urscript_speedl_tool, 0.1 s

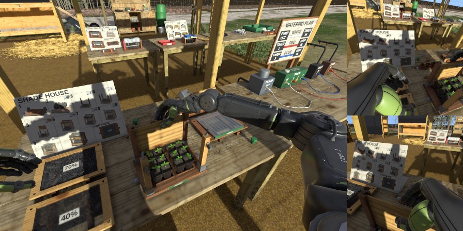R -55 409 500, -59 78 -20, -49 -15 86, 31, tips 15 24 124, 21 70 125, 4 70 125, -12 70 121, -28 71 109. L -317 314 203, 62 72 31, 44 1 -90, 42, tips 15 -18 124, 21 -75 126, 3 -76 125, -13 -76 122, -28 -78 110. Base. Head -25 37. Camera 624, 0 61 80, 100 0 0

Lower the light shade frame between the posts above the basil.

speedl(in_tool([0.054, -0.001, -0.070, 0.00, 0.00, 0.00]), a=5) # right
rq_move(174) # right
set_thumb([0.000, 0.000, 0.000]) # right
set_index([0.000, 0.000, 0.000]) # right
set_middle([0.000, 0.000, 0.000]) # right
set_ring([0.000, 0.000, 0.000]) # right
set_little([0.000, 0.000, 0.000]) # right
speedl(in_tool([0.000, 0.000, 0.000, 0.00, 0.00, 0.00]), a=5) # left
rq_move(143) # left
set_thumb([0.000, 0.000, 0.000]) # left
set_index([0.000, 0.000, 0.000]) # left
set_middle([0.000, 0.000, 0.000]) # left
set_ring([0.000, 0.000, 0.000]) # left
set_little([0.000, 0.000, 0.000]) # left
set_base([0.000, 0.000, 0.00])
set_head([0.00, 0.00])
